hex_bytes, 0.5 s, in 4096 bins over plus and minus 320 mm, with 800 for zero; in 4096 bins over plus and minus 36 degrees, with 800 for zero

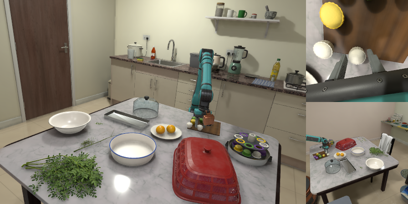R 386 615 1270, 0 100 0, 100 0 7, 48. Base. Camera 654, 3 34 94, 100 -9 0

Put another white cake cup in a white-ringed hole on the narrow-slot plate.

8017FD807800800800AA5800800800
